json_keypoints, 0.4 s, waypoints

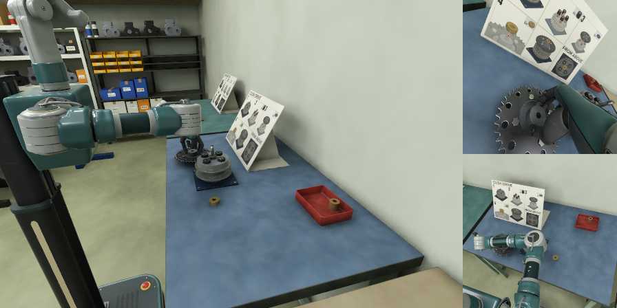R 445 196 47, 1 1 -100, 94 -33 0, 35, tips 15 22 124, 24 72 125, 6 72 125, -10 40 63, -21 39 57. Base. Camera 309 -816 480, 28 87 -41, 95 -32 -3
{"arm": {"points": [444.2, 194.9, 166.6, 418.9, 204.8, 46.6, 470.7, 186.5, 46.7], "thumb": [15.4, 21.9, 123.9], "index": [24.0, 71.7, 125.2], "middle": [5.9, 72.1, 124.9], "ring": [-9.8, 40.0, 62.7], "little": [-20.9, 39.1, 56.8]}, "base": [0.0, 0.0, 0.000]}

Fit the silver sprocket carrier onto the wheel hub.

{"arm": {"points": [444.8, 194.2, 171.9, 426.7, 201.6, 51.9, 464.4, 188.2, 52.0], "thumb": [19.4, 63.2, 106.8], "index": [21.2, 49.6, 118.2], "middle": [5.9, 50.1, 116.9], "ring": [-9.7, 39.9, 58.7], "little": [-20.6, 39.2, 53.1]}, "base": [-0.1, -0.1, 0.000]}
